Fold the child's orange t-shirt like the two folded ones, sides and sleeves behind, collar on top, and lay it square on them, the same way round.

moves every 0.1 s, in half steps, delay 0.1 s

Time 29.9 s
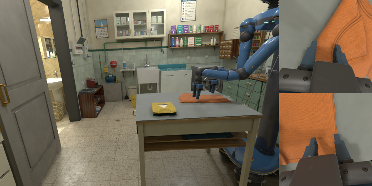C517 R684618613498600500506500600040e762575629 L620615568492600501469497595040e700558541

R548502497500500497500 L447500487495492504500
R542502498 L453498489496494502500
R534502499500500497500 L462498491496494502500
R518502499 L478498496
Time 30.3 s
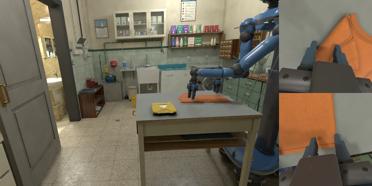C517 R693618613499600500506500600040e770575631 L609615565491599496464500593040e690550542

hold
hold
hold
hold
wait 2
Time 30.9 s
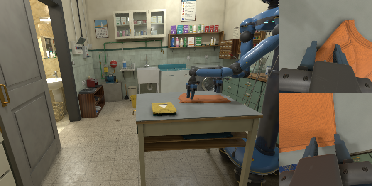C517 R694619613500600500506500600040e770575631 L609615565490599496463500593040e690549542

R500498497 L500500500
hold
hold
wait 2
R500500497 B500500498
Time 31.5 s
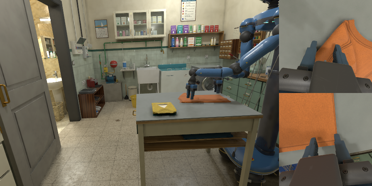C517 R694618612500600500506500600040e770575631 L608615565490599496463500593040e690549542

R498500496 B500500496
R498500493500498500500 B500500494
R496500492500496500500 B500500493
R496500489500496500500 B500500491
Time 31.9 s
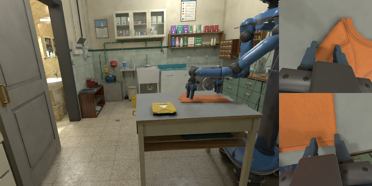C517 R694618612500600500506500600040e770575631 L608615568490599496465500594040e689549544

R494500488500496500500 B500500489
R494500485500494500500 B500500487
R492498484500494500500 B500500485
R491498481500494500500 B500500484
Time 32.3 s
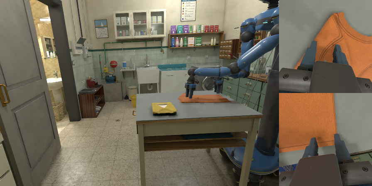C517 R694618613500600500506500600040e770575631 L608615575490599497469500595040e688549547

R492500480500494500500 B500500483
R490500479500492500500 B500500482
R489498476500492500500 B500500480
R489500476500492500500 B500500479
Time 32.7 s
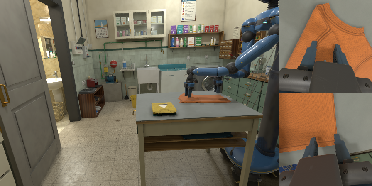C517 R694618612500600500507500600040e770575631 L609615585490599497475500597040e687549552

R489500477500492500500 B500500478
R489498475499490502500 B500500478
R490500473499490502500 B500500477
R488500473498492499500 B500500476
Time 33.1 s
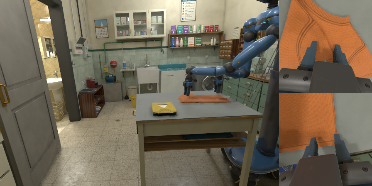C517 R694619613499600500506500600040e771575631 L610615595490599498481500598040e686549558

R487498473498492499500 B500500476
R488498474500490500500 B500500476
R489500472500490500500 B500500477
R488500473500490500500 B500500477
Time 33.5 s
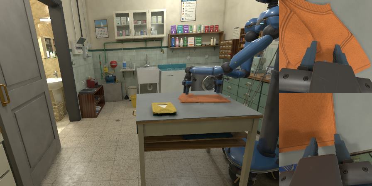C517 R694618613500600500507500600040e771575630 L612615608490599499488500599040e685549565

R488500473500490500500 B500500477
R489500474500492500500 B500500477
R488498476500492500500 B500500478
R489500477500492500500 B500500479
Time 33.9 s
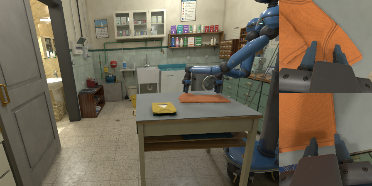C517 R694618613500600500507500600040e771575629 L615615619490599499495500600040e684549572

R489500477500492500500 B500500479
R491498478500492500500 B500500480
R491498481500492500500 B500500482
R491500481499494502500 B500500484
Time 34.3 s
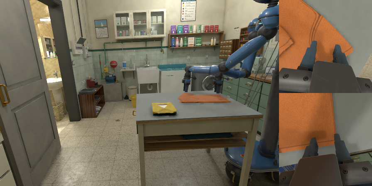C517 R694618613500600500507499600040e771574628 L618615629490599500501500600040e684549577

R493500481498494501500 B500500485
R494500484498494499500 B500500486
R493498488500496500500 B500500488
R495500488500496500500 B500500490
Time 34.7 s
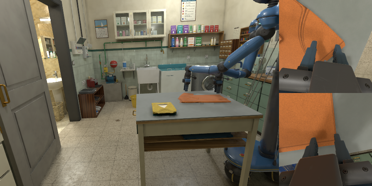C517 R694618613500600500507500600040e772574627 L620615636490599501505500600040e685549581

R496500491 B500500492
R496498493500498500500 B500500494
R497498495 B500500495
R499500496
